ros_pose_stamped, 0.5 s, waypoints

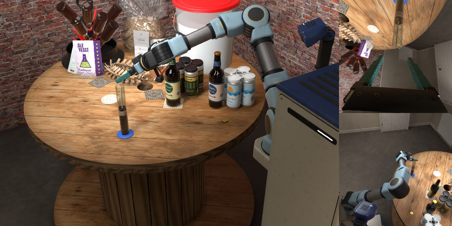R 496 -722 306, 41 -69 -60, 86 51 0, 71. Camera 1017 716 1136, -37 -74 -56, -88 47 -4
pose: {position: {x: 0.4956, y: -0.7221, z: 0.3056}, orientation: {x: 0.440, y: 0.778, z: -0.222, w: 0.388}}
gripper: {position: 0.0705}

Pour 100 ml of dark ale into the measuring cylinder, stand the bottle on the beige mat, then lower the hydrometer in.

pose: {position: {x: 0.4680, y: -0.6741, z: 0.3556}, orientation: {x: 0.440, y: 0.779, z: -0.222, w: 0.388}}
gripper: {position: 0.0795}
